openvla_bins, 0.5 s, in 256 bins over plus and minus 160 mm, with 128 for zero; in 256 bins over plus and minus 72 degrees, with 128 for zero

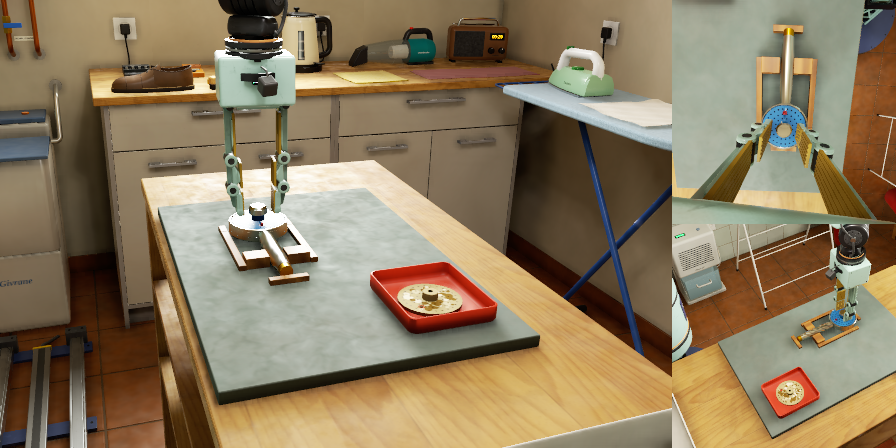R -132 -44 1191, -2 93 37, -97 7 -22, 48. Camera 483, 2 -93 -37

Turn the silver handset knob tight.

128 118 124 128 128 128 87
